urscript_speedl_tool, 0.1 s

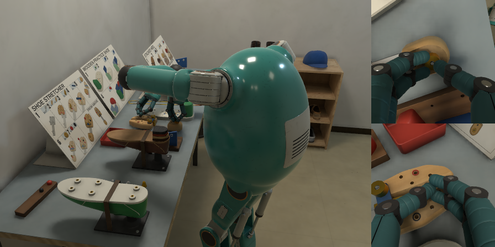R -226 782 1542, -53 60 -60, -75 0 66, 0, tips 0 -5 144, 12 3 146, -12 3 145. L -45 774 1465, 0 100 1, 78 0 -62, 4, tips 0 9 142, 12 -12 145, -12 -11 145. Base. Camera 834, 0 48 88, 100 0 0

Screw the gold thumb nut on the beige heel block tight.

speedl(in_tool([0.000, 0.000, 0.000, 0.00, 0.00, 0.00]), a=5) # right
rq_move(255) # right
set_thumb([0.000, 0.000, 0.000]) # right
set_index([0.000, 0.000, 0.000]) # right
set_middle([0.000, 0.000, 0.000]) # right
speedl(in_tool([0.000, 0.000, 0.000, 0.00, 0.00, 0.00]), a=5) # left
rq_move(191) # left
set_thumb([0.000, 0.024, 0.008]) # left
set_index([0.000, -0.016, 0.006]) # left
set_middle([0.000, -0.025, 0.006]) # left
set_base([0.000, 0.000, 0.00])
